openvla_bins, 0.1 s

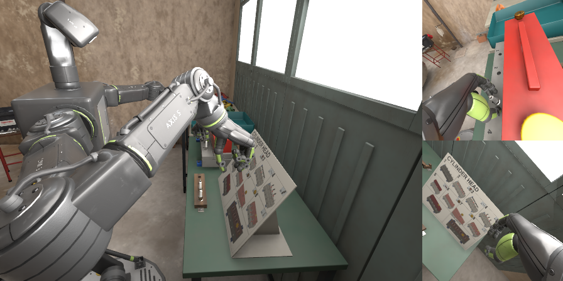R 50 64 522, -4 92 40, 94 -10 33, 25, tips 15 27 124, 24 67 126, 6 67 125, -10 40 66, -21 39 60. L -35 -6 1209, 23 88 41, 53 24 -82, 30, tips 15 -24 125, 24 -69 126, 6 -69 125, -10 -40 66, -21 -39 60. Base. Camera 1403, 3 -91 -40

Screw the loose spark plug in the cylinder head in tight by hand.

128 128 128 128 128 128 66 128 128 128 128 128 128 128 128 128 128 128 128 128 128 128 128 128 128 128 128 128 50 128 128 128 128 128 128 128 128 128 128 128 128 128 128 128 128 128 128
